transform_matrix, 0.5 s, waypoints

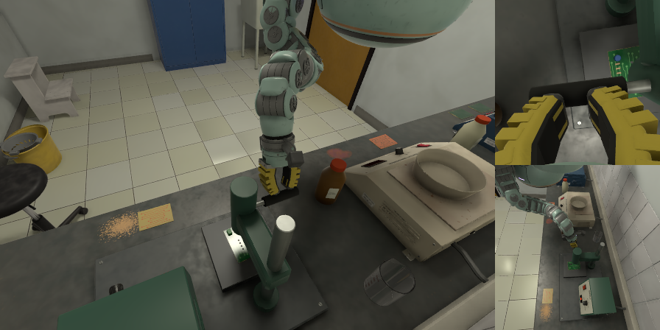R 149 414 231, -22 25 -94, 75 66 0, 20. Camera 136 770 640, 18 -68 -71, -96 -28 3
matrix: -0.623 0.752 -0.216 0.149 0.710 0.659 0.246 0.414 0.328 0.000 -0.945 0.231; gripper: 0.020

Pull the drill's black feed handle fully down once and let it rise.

matrix: -0.619 0.753 -0.225 0.147 0.707 0.658 0.258 0.417 0.342 0.001 -0.940 0.198; gripper: 0.018
